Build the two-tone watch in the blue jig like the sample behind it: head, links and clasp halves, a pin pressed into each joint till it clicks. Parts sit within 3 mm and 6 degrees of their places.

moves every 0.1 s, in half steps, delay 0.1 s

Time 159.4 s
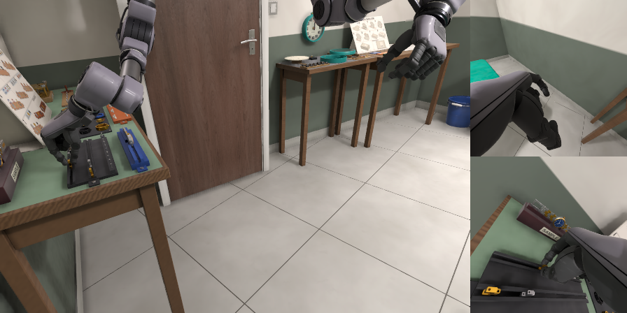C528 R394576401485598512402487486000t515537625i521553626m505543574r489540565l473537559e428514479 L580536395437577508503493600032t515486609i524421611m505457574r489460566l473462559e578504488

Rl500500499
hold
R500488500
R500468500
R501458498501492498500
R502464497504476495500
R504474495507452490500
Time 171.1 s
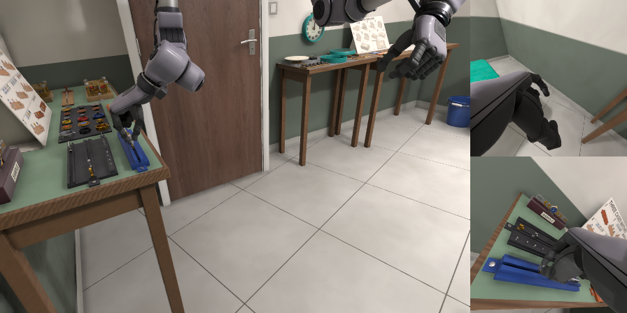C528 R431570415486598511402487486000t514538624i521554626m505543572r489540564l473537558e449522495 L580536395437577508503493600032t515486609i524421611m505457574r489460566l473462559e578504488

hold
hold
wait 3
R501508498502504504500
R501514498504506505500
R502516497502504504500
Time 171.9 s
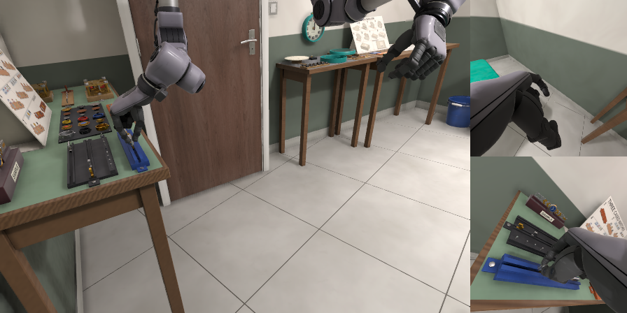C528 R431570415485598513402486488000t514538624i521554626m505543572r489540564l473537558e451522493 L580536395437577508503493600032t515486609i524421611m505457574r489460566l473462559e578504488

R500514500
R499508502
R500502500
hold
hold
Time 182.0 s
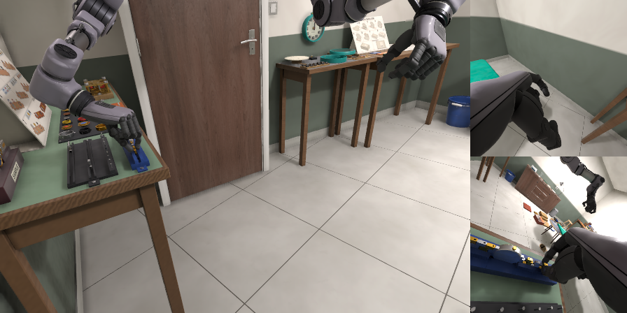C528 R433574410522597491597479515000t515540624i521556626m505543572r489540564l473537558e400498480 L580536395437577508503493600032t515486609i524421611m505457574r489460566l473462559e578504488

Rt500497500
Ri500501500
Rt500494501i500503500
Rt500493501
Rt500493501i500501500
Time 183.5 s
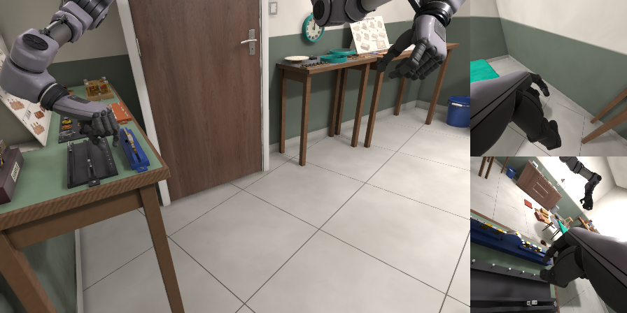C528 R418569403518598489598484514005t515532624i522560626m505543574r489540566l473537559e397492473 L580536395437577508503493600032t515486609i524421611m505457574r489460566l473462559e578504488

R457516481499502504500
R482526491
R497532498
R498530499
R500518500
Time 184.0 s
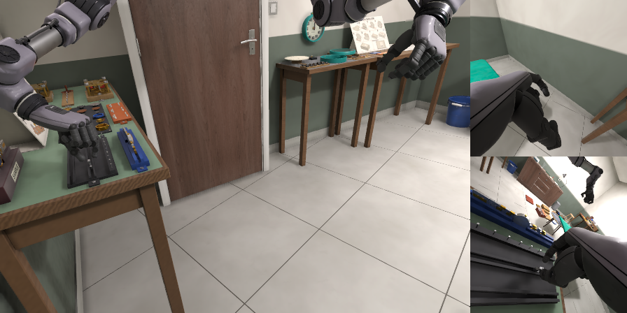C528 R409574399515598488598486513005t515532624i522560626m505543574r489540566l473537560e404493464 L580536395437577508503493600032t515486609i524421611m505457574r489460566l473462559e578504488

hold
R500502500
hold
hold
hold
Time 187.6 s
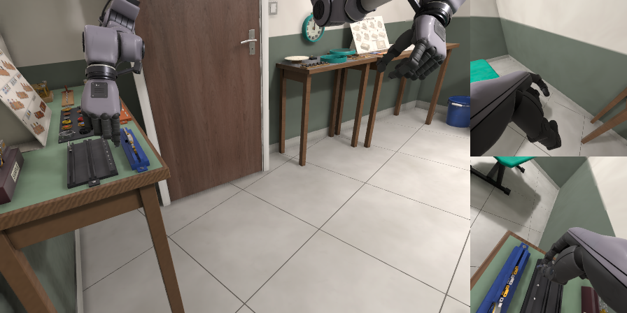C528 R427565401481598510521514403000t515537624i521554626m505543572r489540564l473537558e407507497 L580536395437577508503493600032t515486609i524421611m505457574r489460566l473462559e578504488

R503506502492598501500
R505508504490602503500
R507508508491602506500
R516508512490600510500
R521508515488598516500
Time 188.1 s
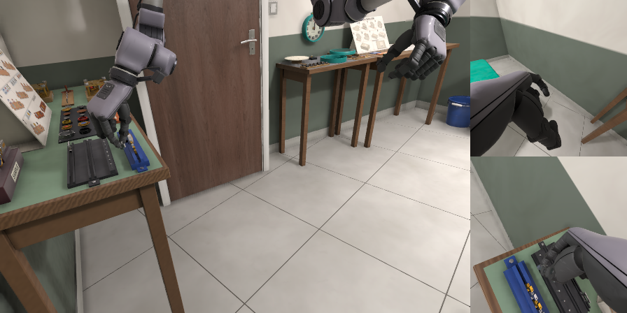C528 R429566402491599513435505424000t515537625i521554626m505543572r489540564l473537558e431519496 L580536395437577508503493600032t515486609i524421611m505457574r489460566l473462559e578504488

R527508520490592520500
R529508521491578518500
R523512517495556514500
R512516511498534509500
R505512504499516504500
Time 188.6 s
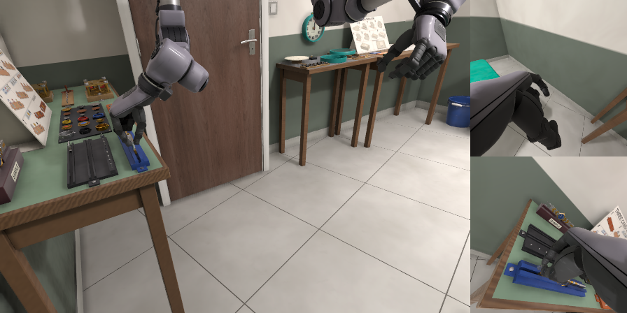C528 R435569407486598511402488483000t515537625i521554626m505543572r489540564l473537558e453521487 L580536395437577508503493600032t515486609i524421611m505457574r489460566l473462559e578504488

R502504501
hold
hold
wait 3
R501508498502498501500
R501516498
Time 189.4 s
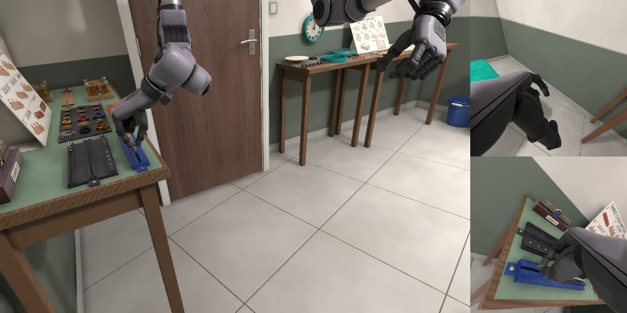C528 R435570407486598512402487487000t515537625i521554626m505543572r489540564l473537558e455521486 L580536395437577508503493600032t515486609i524421611m505457574r489460566l473462559e578504488

R501516498
R500512500
R500508500
hold
hold
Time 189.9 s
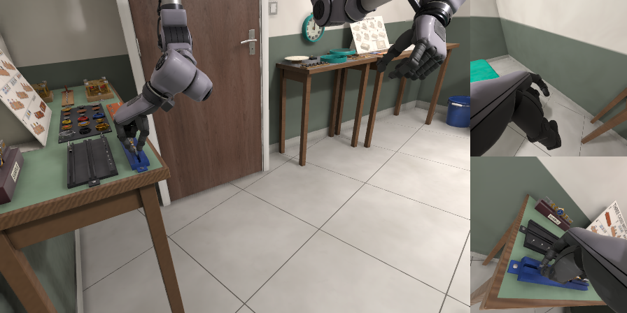C528 R435573407485598512402487486000t515537625i521554626m505543572r489540564l473537558e455521485 L580536395437577508503493600032t515486609i524421611m505457574r489460566l473462559e578504488

hold
hold
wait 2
R500504500
R500508500i500499500
R500506500t500501500
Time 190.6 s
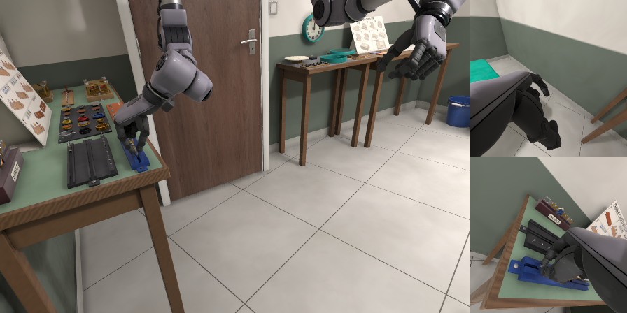C528 R435574407485598512402487486000t515537625i521554626m505543572r489540564l473537558e456521485 L580536395437577508503493600032t515486609i524421611m505457574r489460566l473462559e578504488

Rt500499500i500500499
R499502502i500501500
Rt500498500
Rt500498500i500501500
Rt500495500i500503499
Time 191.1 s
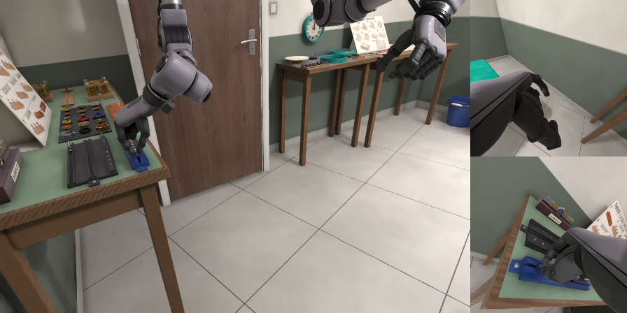C528 R435574407485598512402487486000t515537624i521556626m505543572r489540564l473537558e456521485 L580536395437577508503493600032t515486609i524421611m505457574r489460566l473462559e578504488

Rt500493501i500505500m500500501r500500501
Rt500493500l500500501
Rt500499500m500500502r500500502
R502500497l500500501
R509500484l500500501
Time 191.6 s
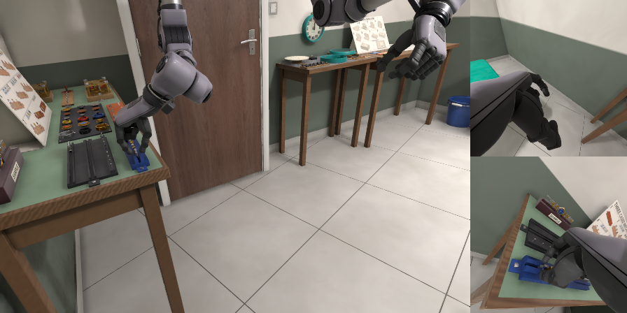C528 R435574407485598512402487486006t515530624i522560626m505543573r489540565l473537559e455521485 L580536395437577508503493600032t515486609i524421611m505457574r489460566l473462559e578504488

R515498473498502499500t500501500
R525498479
R530500497
R522500504
hold
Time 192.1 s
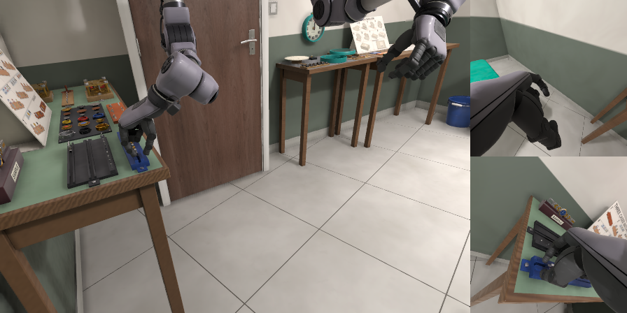C528 R440574404486598512402487487005t515532624i522560626m505543574r489540566l473537560e460520482 L580536395437577508503493600032t515486609i524421611m505457574r489460566l473462559e578504488

R500500500
hold
hold
hold
R495500506
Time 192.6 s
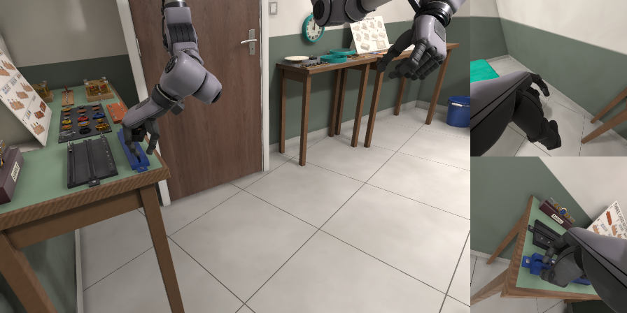C528 R441574404486598512402487487005t515532624i522560626m505543574r489540566l473537560e460520482 L580536395437577508503493600032t515486609i524421611m505457574r489460566l473462559e578504488

R492500514
R491500518
R493500517
R491500516
R491500516
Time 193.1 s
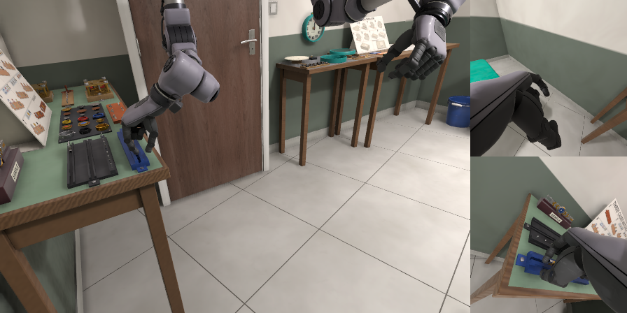C528 R439574407486598512402487487005t515532624i522560626m505543574r489540566l473537560e459521485 L580536395437577508503493600032t515486609i524421611m505457574r489460566l473462559e578504488

R491502516
R493502517
R493500512
R496500509
hold
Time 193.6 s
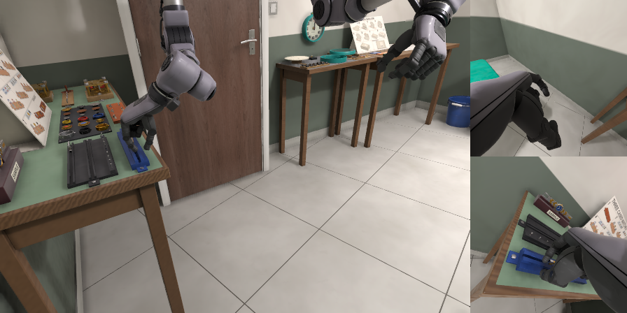C528 R437574411486598512402487487005t515532624i522560626m505543574r489540566l473537560e456521489 L580536395437577508503493600032t515486609i524421611m505457574r489460566l473462559e578504488

hold
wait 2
R501494498
R501486496i500500499
R488476499
R468470506
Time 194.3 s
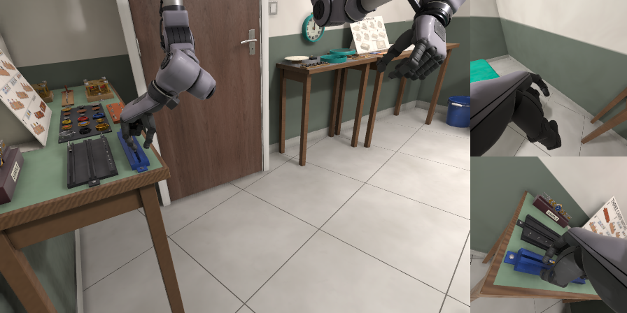C528 R437573412486598512402487487005t515532624i522560626m505543574r489540566l473537560e456521490 L580536395437577508503493600032t515486609i524421611m505457574r489460566l473462559e578504488

R439482519i500500501
R415494527
R404498529
R404498529
R404500529
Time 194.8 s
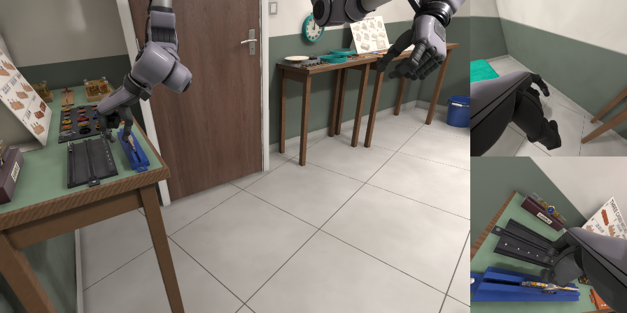C528 R420569416486598512402487487005t515532624i522560626m505543574r489540566l473537560e440521495 L580536395437577508503493600032t515486609i524421611m505457574r489460566l473462559e578504488

R401500529
R401500529
R404498529
R408500527
R415502524
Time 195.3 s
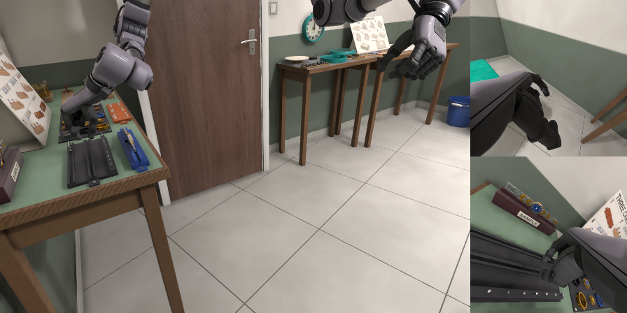C528 R394569424486598512402487487005t515532624i522560626m505543574r489540566l473537560e413511502 L580536395437577508503493600032t515486609i524421611m505457574r489460566l473462559e578504488

R443512517
R467524511
R489532505
R499532502
R500520500
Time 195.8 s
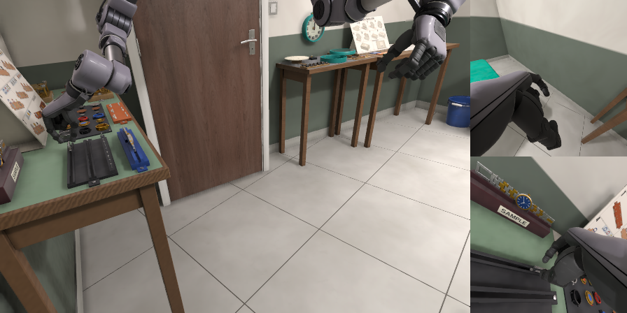C528 R380574427486598512402487487005t515532624i522560626m505543574r489540566l473537560e404505504 L580536395437577508503493600032t515486609i524421611m505457574r489460566l473462559e578504488

hold
hold
hold
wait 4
R500500503t500502500i500497500
Rt500505500i499494500
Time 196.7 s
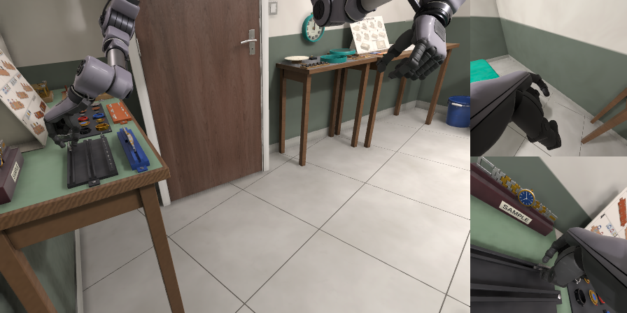C528 R380576427486598512402487487005t515532624i522560626m505543574r489540566l473537560e405506503 L580536395437577508503493600032t515486609i524421611m505457574r489460566l473462559e578504488

Rt500505500i499493500
Rt500505500i499493499
Rt500505500
Rt500501499
Rt501501499i500497499m500500499r500500499l500500499
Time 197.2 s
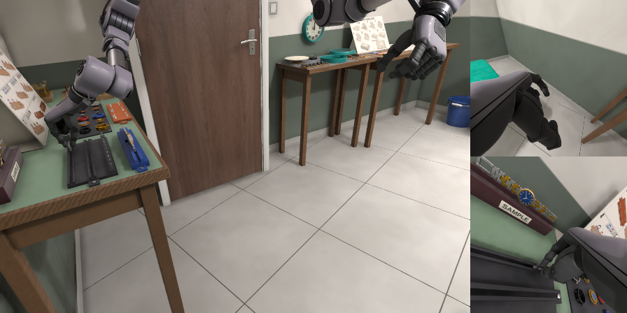C528 R380576428486598512402487487000t515538625i521553626m505543574r489540566l473537560e405506504 L580536395437577508503493600032t515486609i524421611m505457574r489460566l473462559e578504488

Rt501501499
Rm500500498
R500496500r500500499l500500499
R500480500
R501462498500498500500
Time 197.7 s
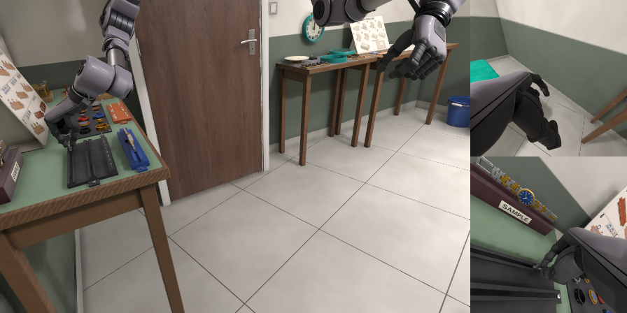C528 R380576428486598512402487487000t515537624i521552626m505543572r489540565l473537558e405506504 L580536395437577508503493600032t515486609i524421611m505457574r489460566l473462559e578504488

R505460494504484498500
R511468485509468494500
R521480475514442491500
R529490467518420486500
R539494467521408485500
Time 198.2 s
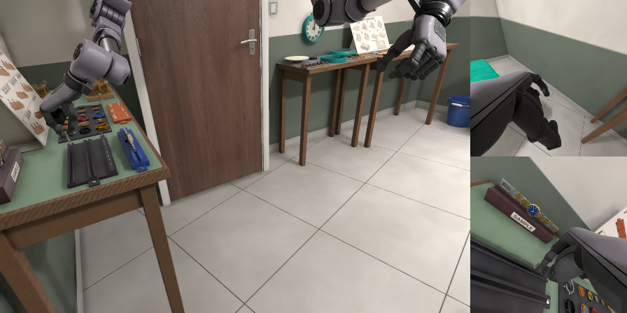C528 R382567425486598514408492462000t515537624i521552626m505543572r489540564l473537558e397499506 L580536395437577508503493600032t515486609i524421611m505457574r489460566l473462559e578504488

R548494466519404487500
R556494467518400489500
R559496471515400489500
R563496475513400489500
R564496480509404492500
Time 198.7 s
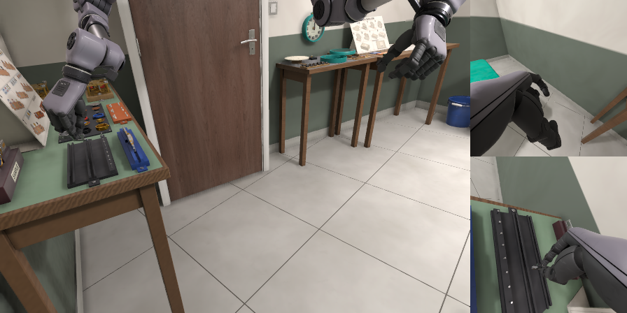C528 R396566416481596518472512405000t515537624i521552626m505543572r489540564l473537558e387489505 L580536395437577508503493600032t515486609i524421611m505457574r489460566l473462559e578504488

R562496483504412491500
R556496484502420491500
R552498483499426492500
R549500484499434492500
R546502484497440490500
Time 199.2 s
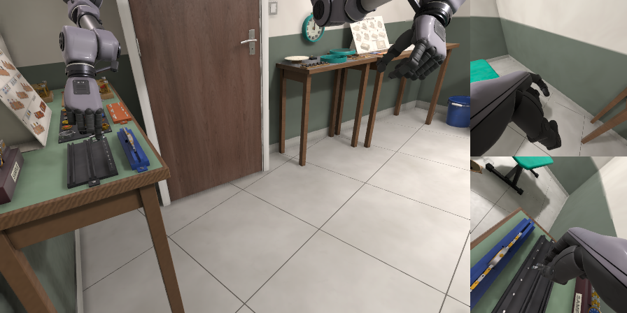C528 R411565412477597505549516414000t515537624i521552626m505543572r489540564l473537558e384484501 L580536395437577508503493600032t515486609i524421611m505457574r489460566l473462559e578504488

R545502483497442490500
R543504485499442492500
R543504485500442490500
R541506485499442487500
R538506488499438484500
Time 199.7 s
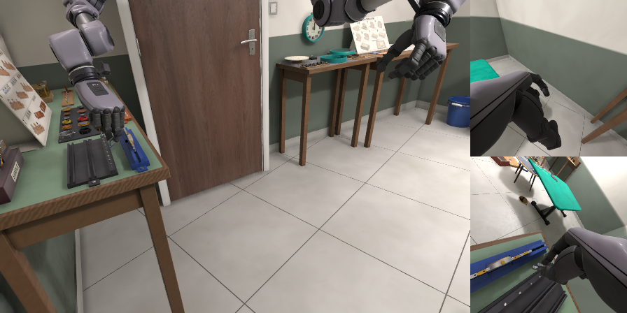C528 R424566407485599493588510453000t515537624i521552626m505543572r489540564l473537558e388488493 L580536395437577508503493600032t515486609i524421611m505457574r489460566l473462559e578504488

R538506496497436478500
R536508499496438475500
R527512500495450479500
R519514501496468485500
R510510503499484492500
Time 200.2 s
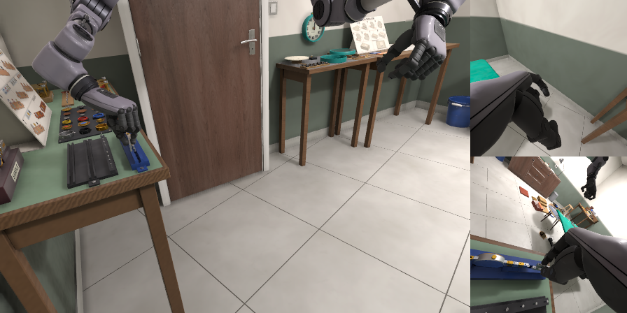C528 R434568406510599488599491506000t515537624i521552626m505543572r489540564l473537558e397496482 L580536395437577508503493600032t515486609i524421611m505457574r489460566l473462559e578504488

hold
R500502500
hold
hold
hold
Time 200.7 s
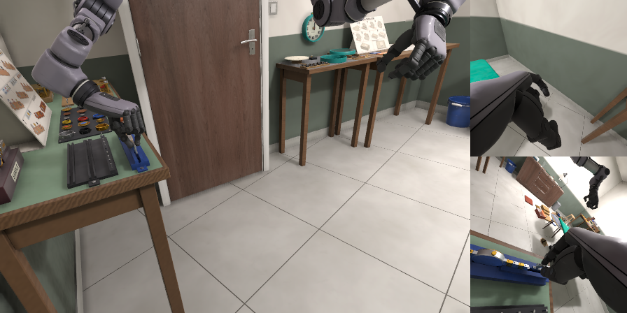C528 R436570406514598488598487513000t515537624i521552626m505543572r489540564l473537558e399498481 L580536395437577508503493600032t515486609i524421611m505457574r489460566l473462559e578504488

hold
R497506500504500498500
R496514499505502496500
R500514497
R500512500
R500508500
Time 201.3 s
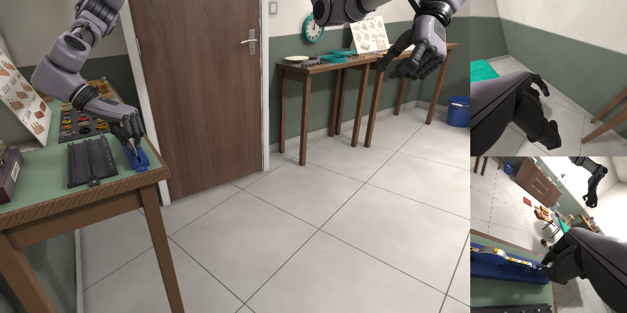C528 R435572406516598490598486512000t515537624i521552626m505543572r489540564l473537558e401499479 L580536395437577508503493600032t515486609i524421611m505457574r489460566l473462559e578504488

hold
hold
hold
hold
hold
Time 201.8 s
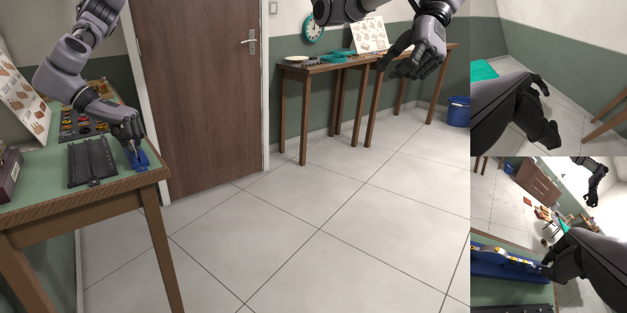C528 R435573406516598490598486512000t515537624i521552626m505543572r489540564l473537558e402499479 L580536395437577508503493600032t515486609i524421611m505457574r489460566l473462559e578504488

hold
R500506500
R500510500t500502500i500498500
Rt500501500i500499500
Rt500499500i500500499
Ri500501500
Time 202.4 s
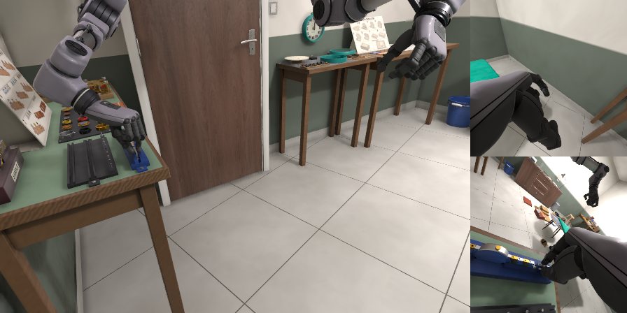C528 R436574406516598490598486512000t515537625i521553626m505543572r489540564l473537558e403500479 L580536395437577508503493600032t515486609i524421611m505457574r489460566l473462559e578504488

Rt500499500
Rt500499500i500502500
Rt500497500i500505500m500500501
Rt501495500i501507500r500500501l500500501
Rt500497500m500500502
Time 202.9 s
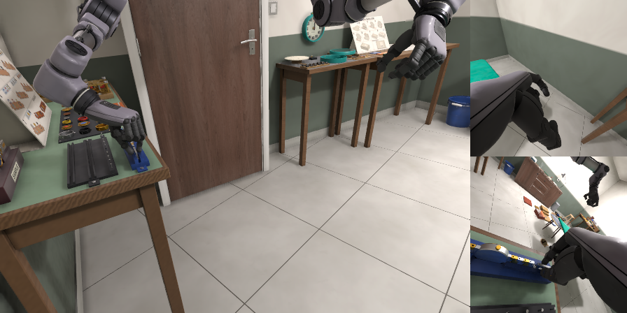C528 R435574406516598490598486512000t515535625i521555626m505543572r489540564l473537558e403500479 L580536395437577508503493600032t515486609i524421611m505457574r489460566l473462559e578504488

Rt500499500r500500501l500500501
Rt500501500r500500501l500500501
R505502489
R512502477499498502500
R517500470496498502500
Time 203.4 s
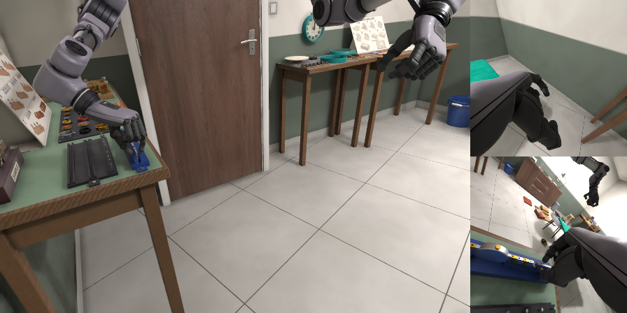C528 R436574405515598490598486512005t515532625i522561626m505543574r489540566l473537559e404500478 L580536395437577508503493600032t515486609i524421611m505457574r489460566l473462559e578504488

R513500472496498502500
R497500478
R482500484
R483500493
hold
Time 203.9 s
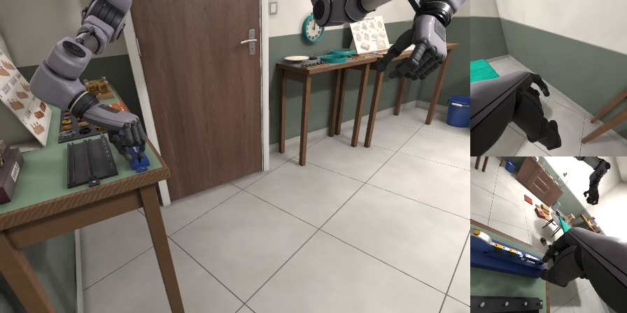C528 R437574399515598488598487514005t515533625i522561626m505543574r489540566l473537560e409502473 L580536395437577508503493600032t515486609i524421611m505457574r489460566l473462559e578504488

R500500500
hold
hold
hold
R498500506
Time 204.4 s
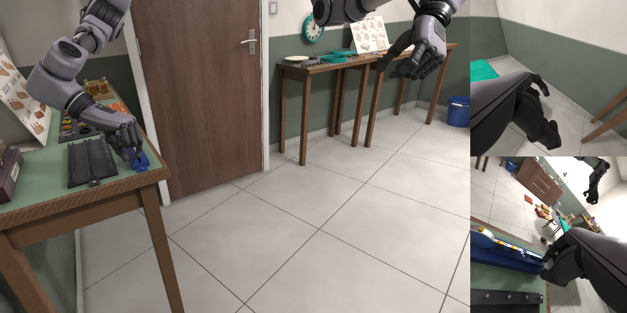C528 R436574398514598488598487513005t515533625i522561626m505543574r489540566l473537560e408502472 L580536395437577508503493600032t515486609i524421611m505457574r489460566l473462559e578504488

R495500511
R493500512
R496500509
R497500508
R496500505
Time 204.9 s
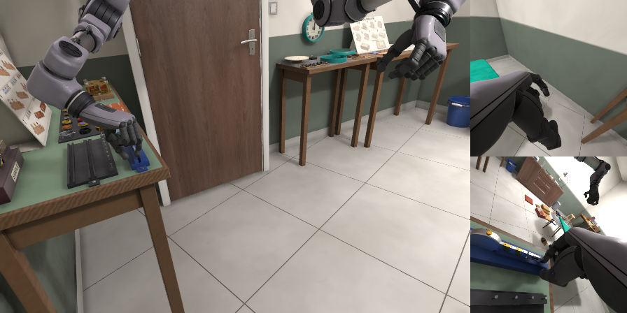C528 R434574401514598488598487513005t515533625i522561626m505543574r489540566l473537560e406501474 L580536395437577508503493600032t515486609i524421611m505457574r489460566l473462559e578504488

R498500503
R499500502
hold
hold
R501496498i500500499
R501488496
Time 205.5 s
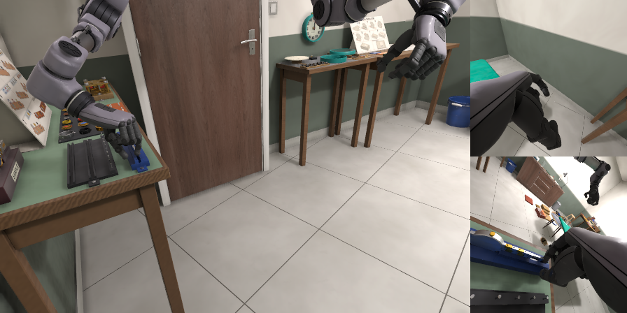C528 R434574401514598488598487513005t515533625i522561626m505543574r489540566l473537560e405501475 L580536395437577508503493600032t515486609i524421611m505457574r489460566l473462559e578504488

R498470496
R491458496
R481462489
R476472482
R485486487
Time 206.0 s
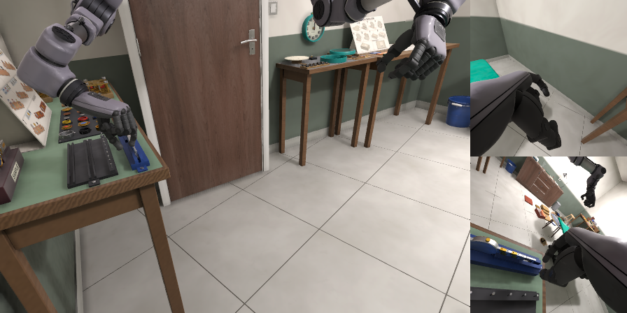C528 R432567400514598488598487513005t515533625i522561625m505543574r489540566l473537560e401497475 L580536395437577508503493600032t515486609i524421611m505457574r489460566l473462559e578504488

hold
hold
hold
hold
Rt500495501i501506502
Rt500482502i502521503
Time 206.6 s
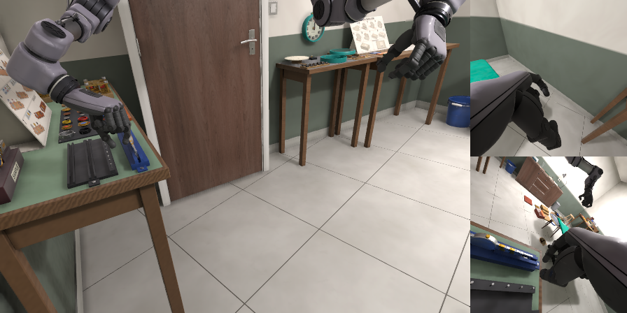C528 R430565398514598488598487513005t515532625i522561625m505543574r489540566l473537560e400496473 L580536395437577508503493600032t515486609i524421611m505457574r489460566l473462559e578504488

Rt499467501i503534501
Rt500466498i503535497
Rt500473496
hold
hold
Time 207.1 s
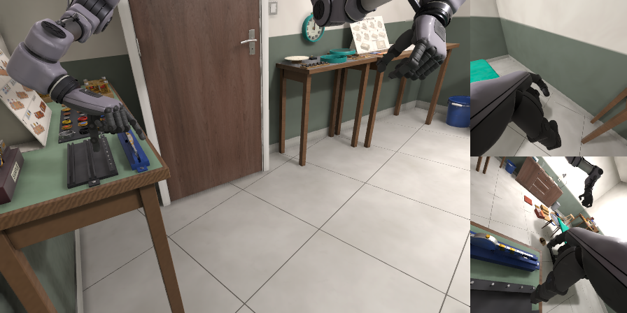C528 R430565398514598488598487513067t515492624i526603625m505543574r489540566l473537560e400496473 L580536395437577508503493600032t515486609i524421611m505457574r489460566l473462559e578504488

Ri500501500
hold
hold
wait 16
R498502499502500501500t500506501i499496501
R497504498t500510501i499493501
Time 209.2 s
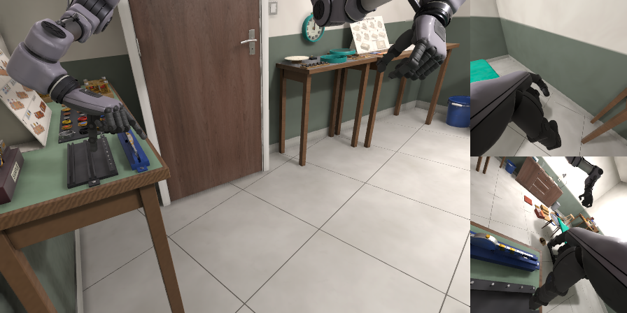C528 R430565398514598488598487513071t515488623i526605625m505543574r489540566l473537560e400496473 L580536395437577508503493600032t515486609i524421611m505457574r489460566l473462559e578504488

R496504495503500502500t500512501i499491501
R496504495t500511499i499491500
R498504496503500502500t500510494i499490497
R497506498502500504500t500510489i499490492
R497504498502500504500t500510486i499490488
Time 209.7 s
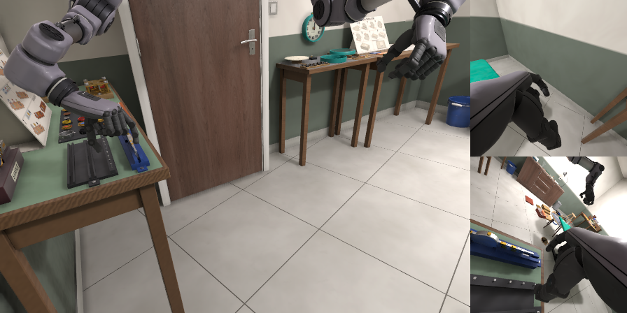C528 R429566397512599491599489513044t515507621i524588624m505543574r489540566l473537560e403497471 L580536395437577508503493600032t515486609i524421611m505457574r489460566l473462559e578504488

R495504496503500502500t500510490i499491487
R496504495t500510495i499491492
R496504495503500502500t500510498i499491496
R497504498t500510499i499490499
R498506496503500502500t500510500i499490500
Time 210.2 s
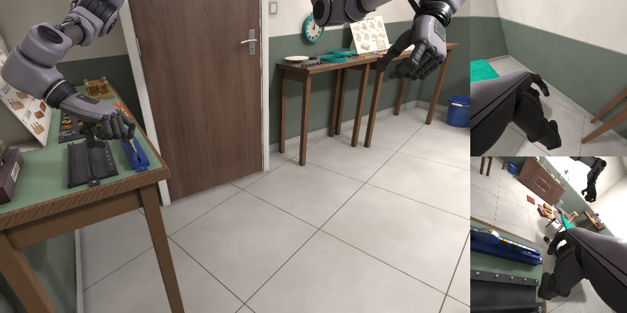C528 R428567396510599493599491513019t515523608i523572610m505543574r489540566l473537560e405497469 L580536395437577508503493600032t515486609i524421611m505457574r489460566l473462559e578504488

R495506496i499490500
R496504495502500504500i499495500
R495504496502500504500t501503500i500496500
R498504496503500502500t501493500m500500499l500500499
R497504498t500496500i500499500m500501500l500501500
